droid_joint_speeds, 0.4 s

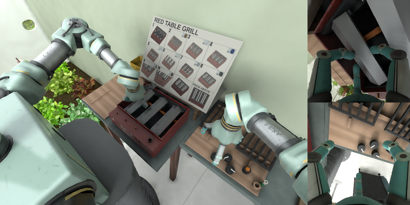R joints 103 49 -113 107 -112 89 -50, 479 -271 101, 0 0 -100, -18 -98 0, 127, tips 0 -72 146, 62 36 146, -62 36 147. L joints 100 28 -116 121 -137 95 -30, 461 156 71, 25 20 -95, -8 -97 -23, 44, tips 0 38 139, 17 -10 130, -24 -22 134. Torso joints 397. Base. Camera 147 -286 676, 44 47 -77, 67 -74 -7

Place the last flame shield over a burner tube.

[0.00, 0.00, 0.00, 0.00, 0.00, 0.00, 0.00, 0.10, 0.000, 0.000, 0.000, 0.000, 0.000, 0.000, 0.000, 0.000, 0.000, -0.02, 0.00, -0.01, -0.01, -0.02, -0.01, 0.00, 0.80, 0.000, 0.000, 0.000, 0.000, 0.000, 0.000, 0.000, 0.000, 0.000, 0.000, 0.000, 0.000, 0.000]
